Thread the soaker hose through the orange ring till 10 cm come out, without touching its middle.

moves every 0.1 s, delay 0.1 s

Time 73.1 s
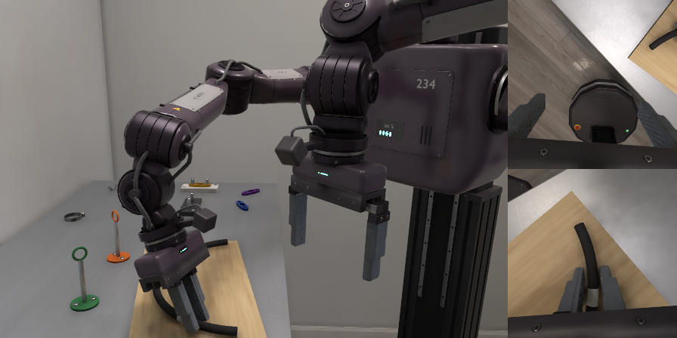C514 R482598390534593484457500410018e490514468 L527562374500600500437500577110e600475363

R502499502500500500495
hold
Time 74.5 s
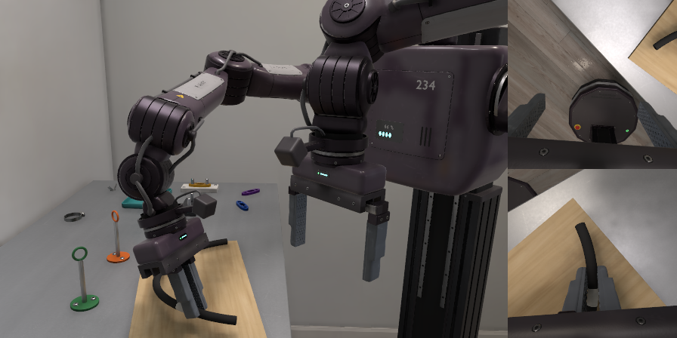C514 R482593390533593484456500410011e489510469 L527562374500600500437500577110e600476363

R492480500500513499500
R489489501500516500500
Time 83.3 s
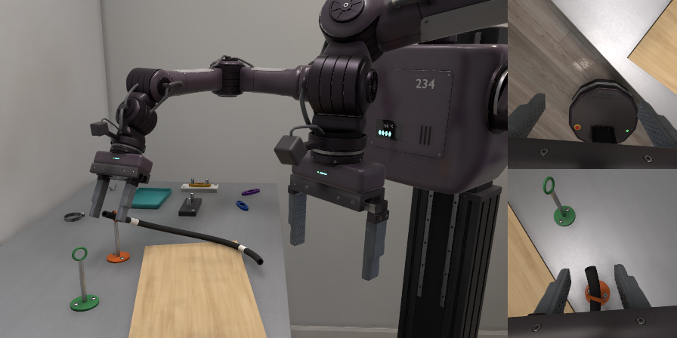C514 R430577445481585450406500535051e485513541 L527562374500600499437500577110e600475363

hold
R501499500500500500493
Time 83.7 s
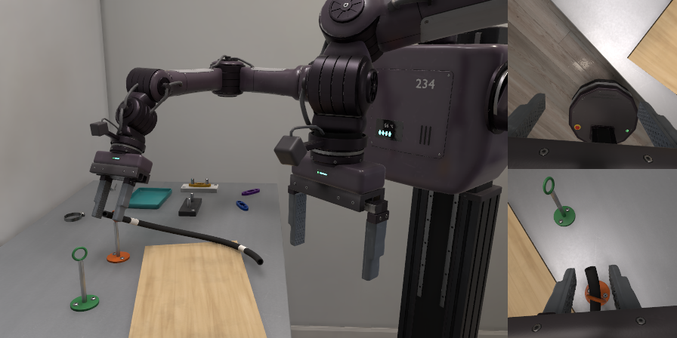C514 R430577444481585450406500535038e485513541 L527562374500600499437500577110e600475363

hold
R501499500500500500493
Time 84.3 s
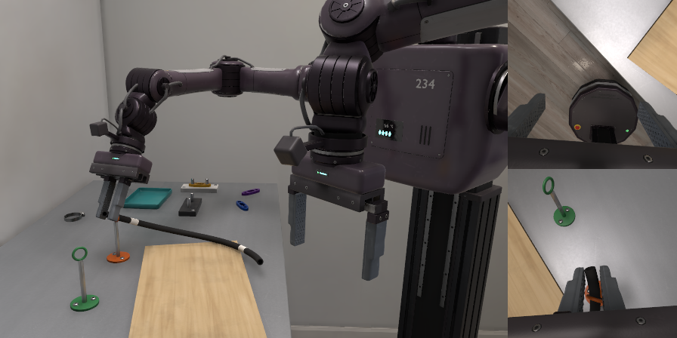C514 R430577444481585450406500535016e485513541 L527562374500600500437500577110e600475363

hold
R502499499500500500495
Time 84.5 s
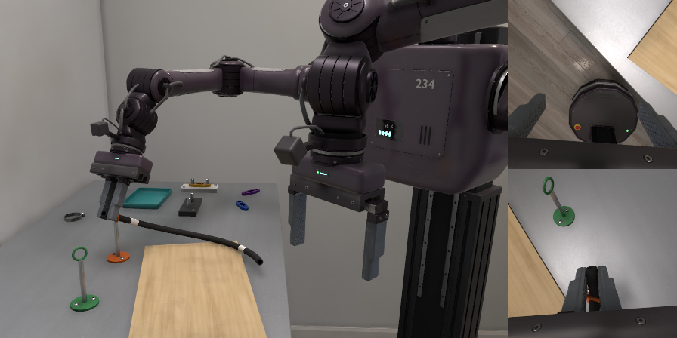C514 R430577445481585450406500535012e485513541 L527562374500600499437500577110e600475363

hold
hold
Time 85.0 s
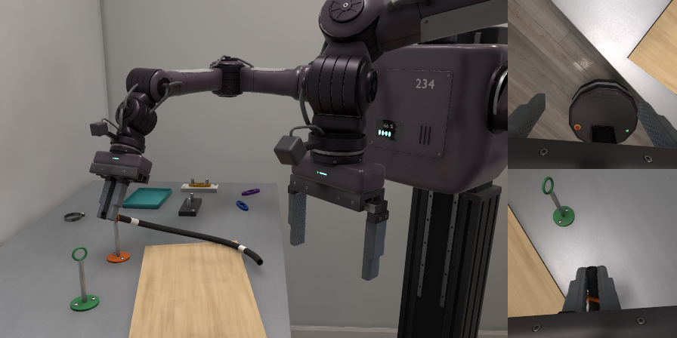C514 R430577445481585450406500535011e485513541 L527562374500600499437501577110e600475363

R494493480500495500500
R492492473500494500500
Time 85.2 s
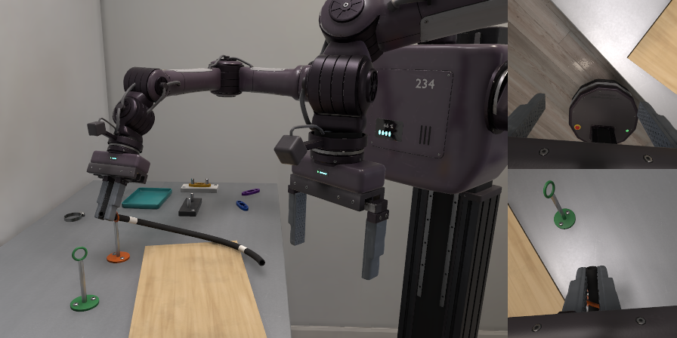C514 R429576442482585450406500533011e484513539 L527562375500600499437501577110e600475363

R491492472500494500500
R492492473500494500500e491491469
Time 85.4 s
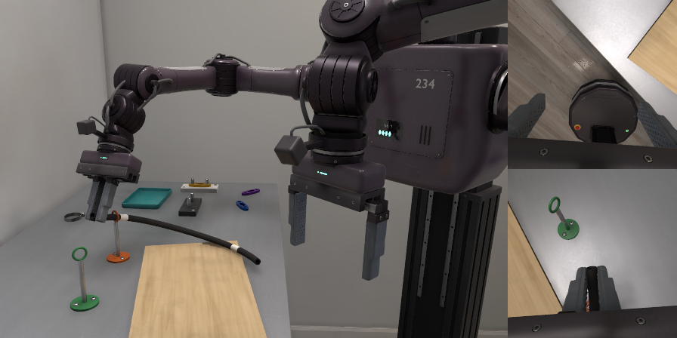C514 R427575436485585449404500528011e482512533 L527562374500600499437500577110e600475363

R493493475500494501500e493491469
R494493478500495501500e494497470
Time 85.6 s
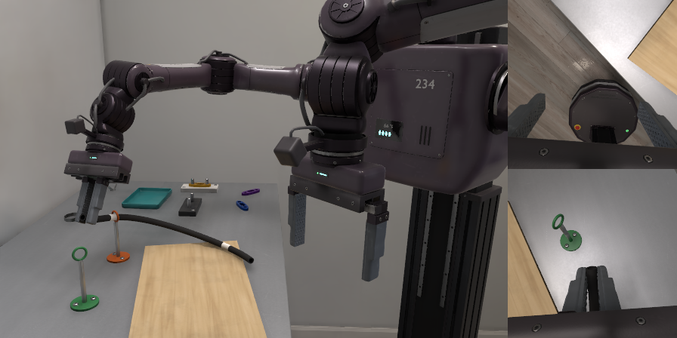C514 R425574430488585449403500524011e480510527 L527562374500600500437500577110e600475363

R496495483500497500500e496498476
R499497491e498498484
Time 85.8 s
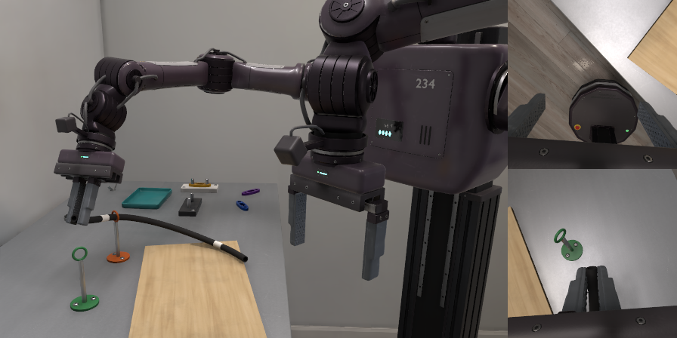C514 R424572425489585448402500520011e479509521 L527562374500600499437500577110e600475363

R501498497
hold
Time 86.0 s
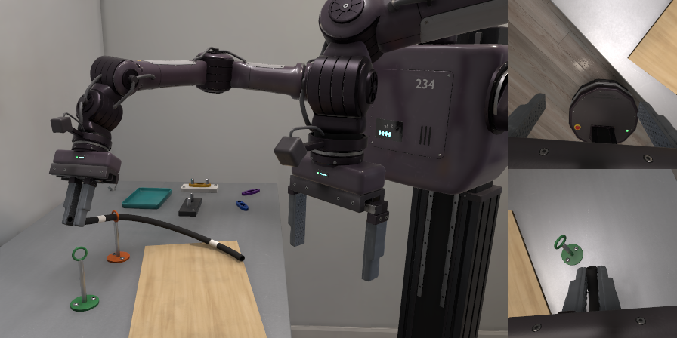C514 R423572424490585448402500520011e479508518 L527562374500600500437500577110e600475363

hold
R501499500
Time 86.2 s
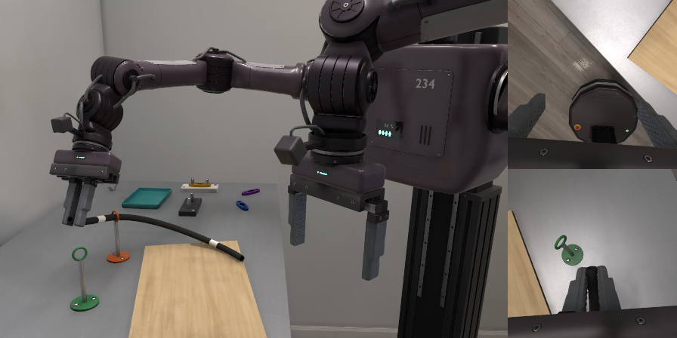C514 R423572424489585448402500520011e479508518 L527562374500600499437501577110e600475363

hold
R502499500500499500540
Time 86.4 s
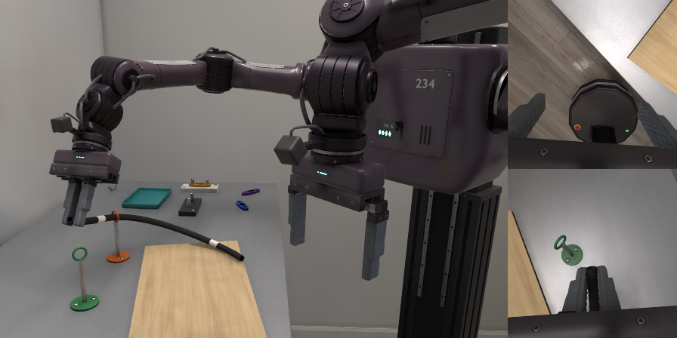C514 R423572424490585448402500520011e479508518 L527562374500600499437500577110e600475363

R502499500499499500540
R502499500499500500540
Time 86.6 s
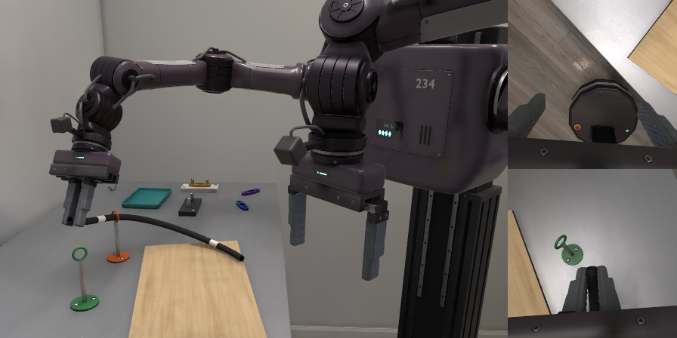C514 R423572424490585448402500519011e479508517 L527562374500600500437500577110e600475363

R502499500500500500540
R501499500500500501540
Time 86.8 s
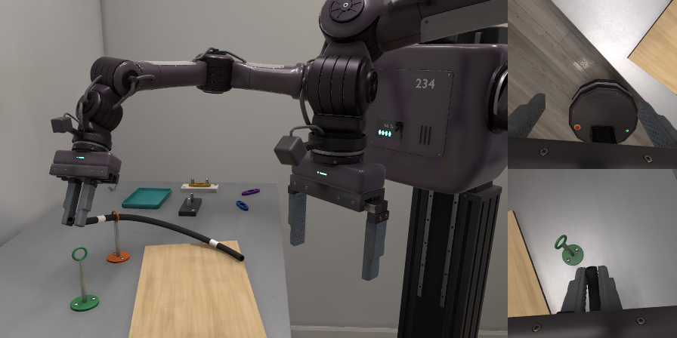C514 R423572424490585448402500519020e479509518 L527562374500600499437500577110e600475363

R501498500500500501533
hold
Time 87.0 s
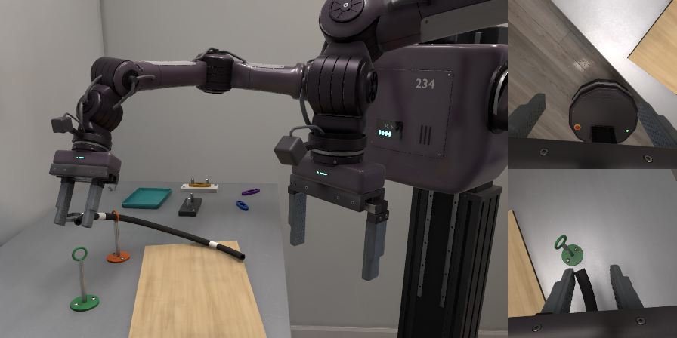C514 R423572424490585448402500519048e479509518 L527562374500600500437500577110e600475363

hold
hold
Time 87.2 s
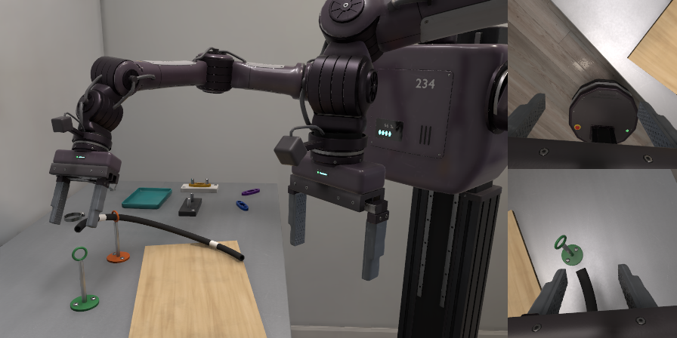C514 R423572424490585448402500519060e479509518 L527562374500600500437500577110e600475363

hold
R502494502
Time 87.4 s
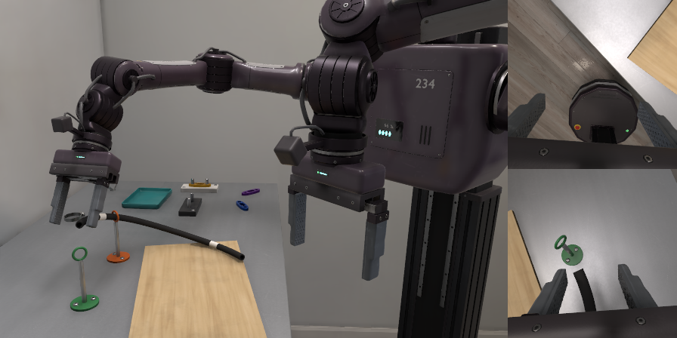C514 R423572424490585448402500519060e479509518 L527562374500600499437500577110e600475363

R503484506
R504472510
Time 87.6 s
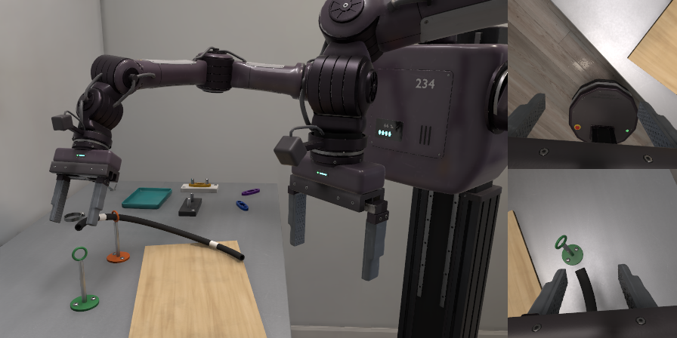C514 R423570424490585448402500519060e479508518 L527562374500600500437500577110e600475363

R504464513
R505462514
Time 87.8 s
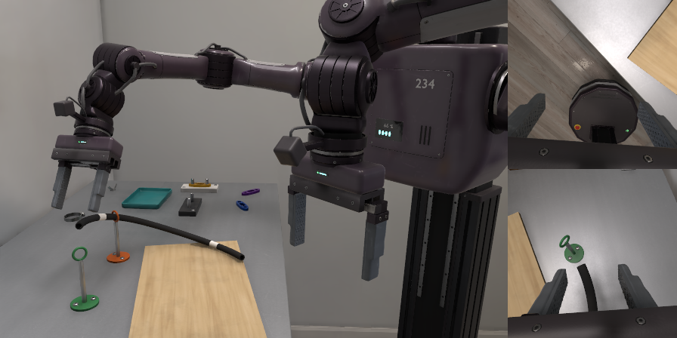C514 R424564427490585448402500519060e479506520 L527562374500600500437500577110e600475363

R504464512
R504471510
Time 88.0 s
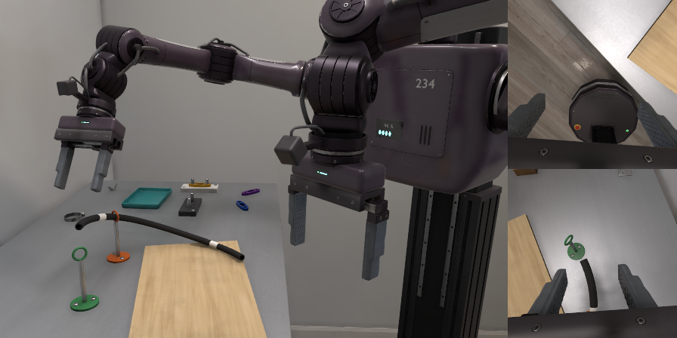C514 R424555430489584448402499519060e480504523 L527562375500600499437500577110e600475363

R503478508
R502486505
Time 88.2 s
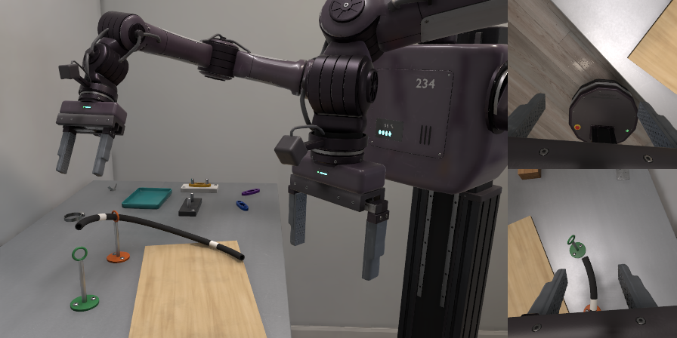C514 R425551432489585448402500519060e481501524 L527562374500600499437500577110e600475363

hold
R502498500
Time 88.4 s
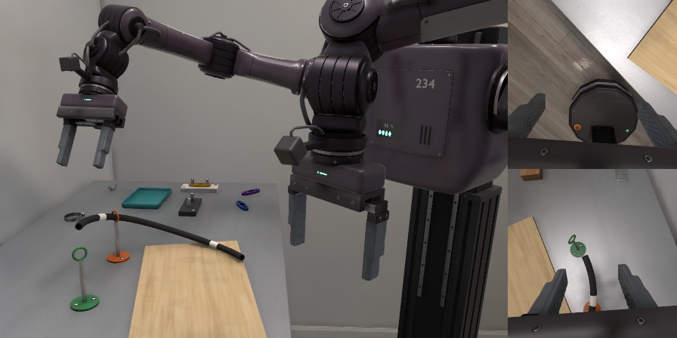C514 R425547433490585448402500519060e481500524 L527562374500600500437500577110e600475363

hold
hold
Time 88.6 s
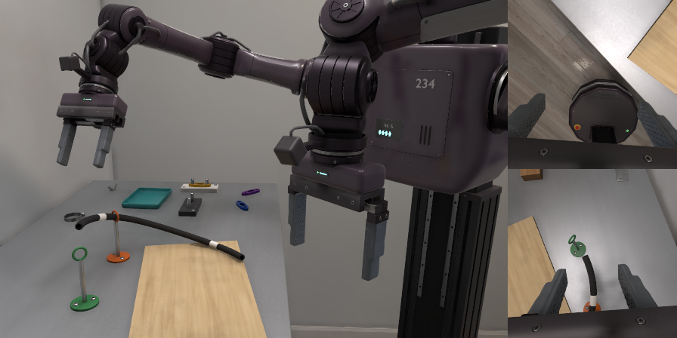C514 R425547433490585448402500519060e481500524 L527562374500600500437500577110e600475363

hold
hold
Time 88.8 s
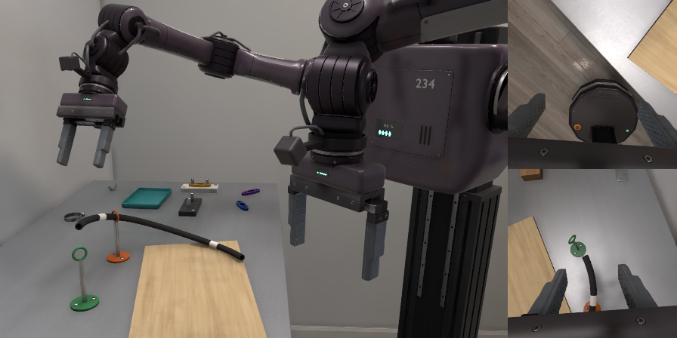C514 R425547433490585448402500519060e481500524 L527562374500600500437500577110e600475363

hold
hold
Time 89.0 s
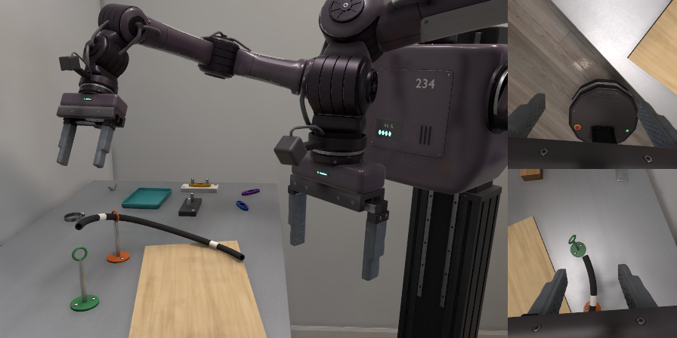C514 R425547433490585448402500519060e481500524 L527562374500600499437500577110e600475363

hold
hold
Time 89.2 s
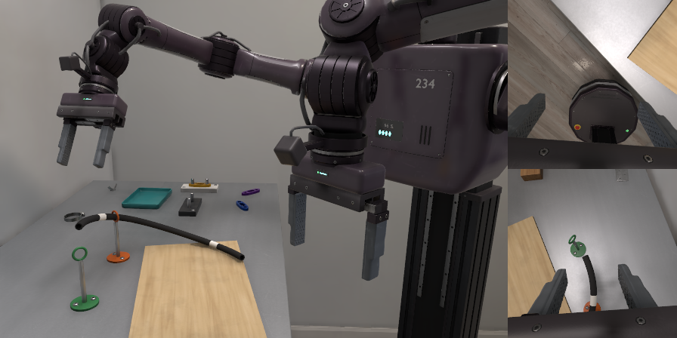C514 R425547433490585448402500519060e481500524 L527562374500600499437500577110e600475363

done
